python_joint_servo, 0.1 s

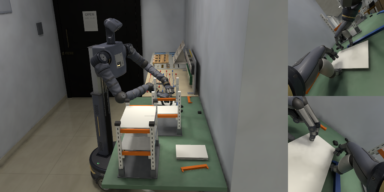R joints 34 8 -72 91 -12 -69 67, 515 83 22, 26 5 -97, 95 19 26, 40, tips 14 20 124, 24 74 125, 7 74 125, -10 40 66, -21 39 60. L joints 8 55 -38 94 139 -26 -97, 485 214 31, 34 -45 -83, -50 66 -56, 40, tips 15 -19 125, 23 -74 125, 6 -74 125, -10 -40 66, -22 -39 60. Torso joints 769. Base. Camera 1240 -1860 903, -41 84 -36, 90 42 -4
right.servo_j([0.591, 0.141, -1.263, 1.581, -0.215, -1.207, 1.173])
right.gripper.move(0.040)
right.move_thumb(0.014, 0.020, 0.124)
right.move_index(0.024, 0.074, 0.125)
right.move_middle(0.007, 0.074, 0.125)
right.move_ring(-0.010, 0.040, 0.066)
right.move_little(-0.021, 0.039, 0.060)
left.servo_j([0.142, 0.956, -0.655, 1.632, 2.419, -0.457, -1.699])
left.gripper.move(0.040)
left.move_thumb(0.015, -0.019, 0.125)
left.move_index(0.023, -0.074, 0.125)
left.move_middle(0.006, -0.074, 0.125)
left.move_ring(-0.010, -0.040, 0.066)
left.move_little(-0.022, -0.039, 0.060)
torso.move(0.769)
base.move(0.000, 0.000, 0.000)

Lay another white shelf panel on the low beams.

right.servo_j([0.592, 0.128, -1.264, 1.569, -0.218, -1.209, 1.173])
right.move_thumb(0.015, 0.020, 0.124)
left.servo_j([0.151, 0.951, -0.666, 1.636, 2.408, -0.447, -1.688])
left.move_thumb(0.015, -0.019, 0.124)
left.move_index(0.023, -0.073, 0.126)
left.move_little(-0.021, -0.039, 0.060)
